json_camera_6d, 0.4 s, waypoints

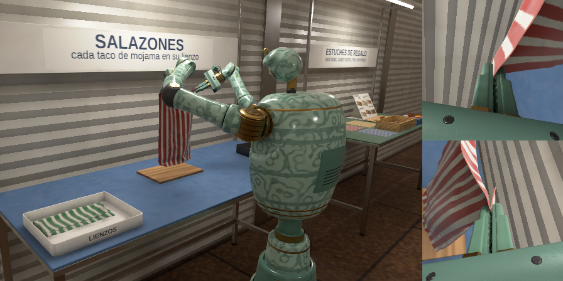R -76 -272 1879, -88 48 -2, -46 -83 31, 2. L -234 -240 1722, -58 43 69, 40 89 -22, 2. Base. Camera 643, 2 -97 -24
{"right": {"position": [-0.076, -0.272, 1.879], "rotation": [-0.132, -0.286, -0.949, -0.459, -0.831, 0.314], "gripper": 0.002}, "left": {"position": [-0.234, -0.240, 1.722], "rotation": [0.713, -0.149, 0.686, 0.399, 0.890, -0.222], "gripper": 0.002}, "base": [0.000, 0.000, 0.000]}

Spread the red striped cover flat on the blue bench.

{"right": {"position": [-0.093, -0.279, 1.897], "rotation": [-0.129, -0.271, -0.954, -0.440, -0.847, 0.300], "gripper": 0.000}, "left": {"position": [-0.252, -0.248, 1.739], "rotation": [0.713, -0.149, 0.685, 0.382, 0.902, -0.202], "gripper": 0.000}, "base": [0.000, 0.000, 0.000]}
